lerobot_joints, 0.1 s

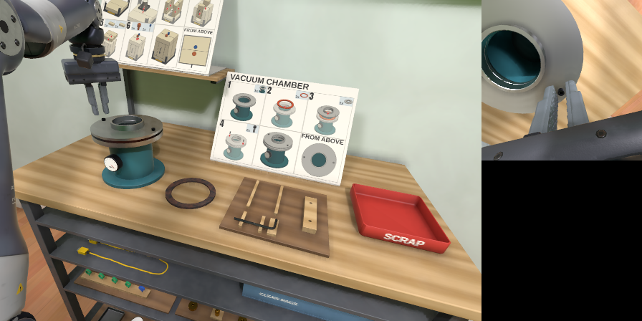R joints -10 33 48 0 97 150, 570 95 184, 4 1 -100, -65 76 -2, 13. Torso joints 326. Base. Camera -45 -267 405, 88 -2 -48, 2 -100 8
{"j1.pos": -10.3, "j2.pos": 32.6, "j3.pos": 48.1, "j4.pos": 0.4, "j5.pos": 96.6, "j6.pos": 149.5, "grip.pos": 12, "t1.pos": 325.8, "forward.pos": 0.0, "left.pos": 0.0, "turn_left.pos": 0.0}

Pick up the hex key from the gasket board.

{"j1.pos": -8.1, "j2.pos": 23.8, "j3.pos": 58.3, "j4.pos": 1.6, "j5.pos": 93.3, "j6.pos": 126.4, "grip.pos": 12, "t1.pos": 325.8, "forward.pos": 0.1, "left.pos": -0.1, "turn_left.pos": 0.0}
